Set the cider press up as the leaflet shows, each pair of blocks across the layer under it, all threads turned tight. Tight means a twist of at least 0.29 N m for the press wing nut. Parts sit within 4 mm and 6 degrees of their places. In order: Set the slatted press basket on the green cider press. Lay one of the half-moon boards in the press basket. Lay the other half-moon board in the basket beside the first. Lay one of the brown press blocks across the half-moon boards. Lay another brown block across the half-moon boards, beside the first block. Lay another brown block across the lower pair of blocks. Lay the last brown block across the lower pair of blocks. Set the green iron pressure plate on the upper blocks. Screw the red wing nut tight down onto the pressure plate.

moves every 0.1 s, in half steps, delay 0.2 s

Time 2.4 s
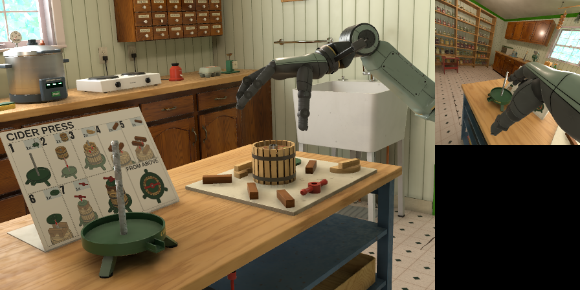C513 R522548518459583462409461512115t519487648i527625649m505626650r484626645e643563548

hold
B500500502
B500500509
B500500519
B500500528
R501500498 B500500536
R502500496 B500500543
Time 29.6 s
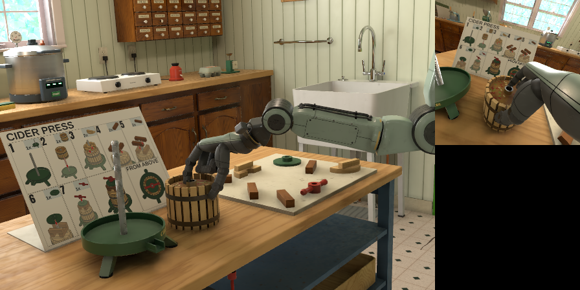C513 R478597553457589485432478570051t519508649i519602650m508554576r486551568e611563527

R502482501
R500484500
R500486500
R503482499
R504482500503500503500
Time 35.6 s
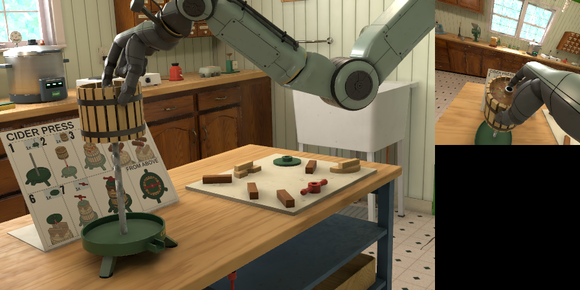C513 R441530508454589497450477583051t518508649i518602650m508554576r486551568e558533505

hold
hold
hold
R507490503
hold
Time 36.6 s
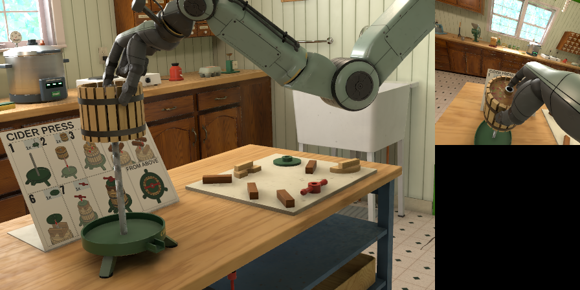C513 R441530508453588497450477583051t518508649i518602650m508554576r486551568e558533505

R503494499
R503498499
R504502502
R504502502
R504502500
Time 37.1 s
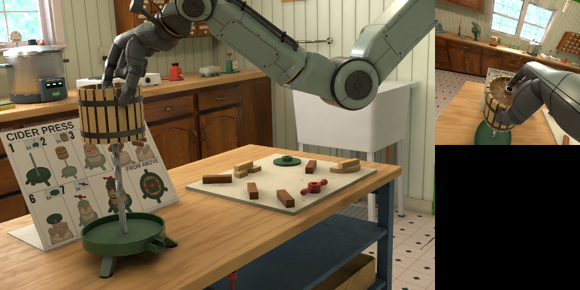C513 R441531508455589497449477583051t518508649i518602650m508554576r486551568e558533505

R504502500
R504502500
R504502502
R504502502
R504502500
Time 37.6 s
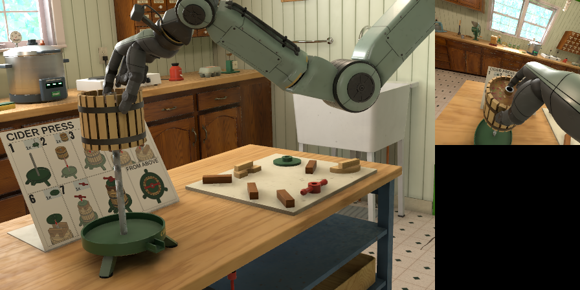C513 R441534508454589497449477583051t518508649i518602650m508554576r486551568e559534505

R504500500
hold
hold
hold
R504498500
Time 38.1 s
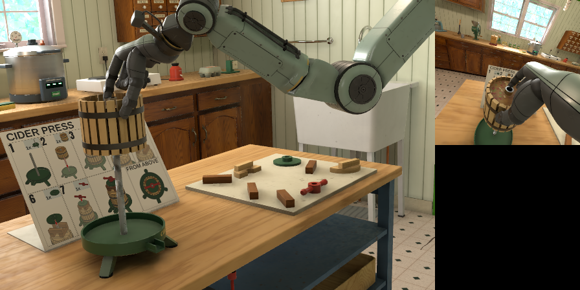C513 R441537508455589497449477583051t518508649i518602650m508554576r486551568e560535505

R504506500
R504512500
R504514502
R504518502
R504522502
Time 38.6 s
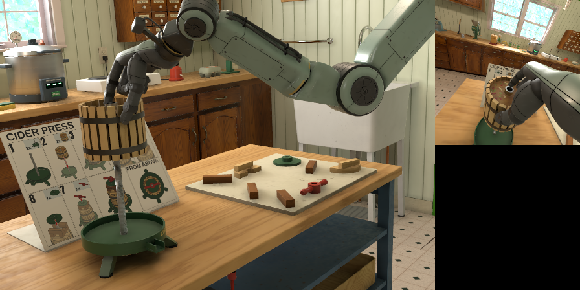C513 R441540508454589497449477583051t518508649i518602650m508554576r486551568e561536506

R504526500
R506530500
R504530500
R504530500
R504530500
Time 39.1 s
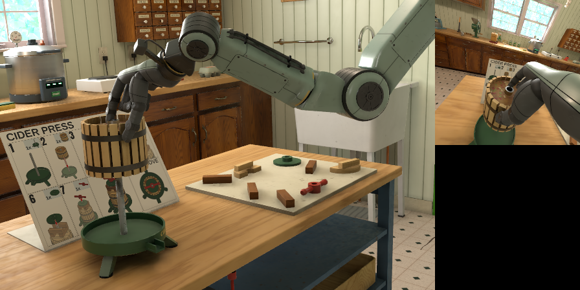C513 R441550508455589497449477583051t518508649i518602650m508554576r486551568e563539506

R504532500
R504530502
R504530502
R504530502
R504530500
